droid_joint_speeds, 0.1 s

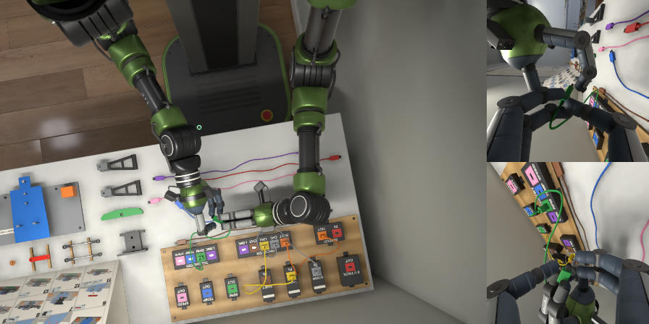R joints -21 -22 125 -39 -30 -117, 500 -94 115, 63 29 -72, -77 30 -56, 21, tips 0 -20 129, 12 18 130, -12 18 130. L joints -12 8 94 42 -91 -75, 504 -85 131, -2 -99 -12, 3 12 -99, 0, tips 0 4 126, 12 -12 133, -12 0 127. Torso joints 635. Base. Camera 461 -22 1401, -7 2 -100, 18 98 0

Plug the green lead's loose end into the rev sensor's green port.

[-0.03, -0.16, 0.23, -0.17, -0.31, 0.34, 0.83, 0.000, 0.000, 0.000, 0.000, 0.000, 0.000, 0.000, 0.000, 0.000, 0.00, 0.04, -0.04, -0.03, -0.01, -0.07, 1.00, 0.000, 0.000, 0.000, 0.000, 0.000, 0.000, 0.000, 0.000, 0.000, 0.000, 0.000, 0.000, 0.00]
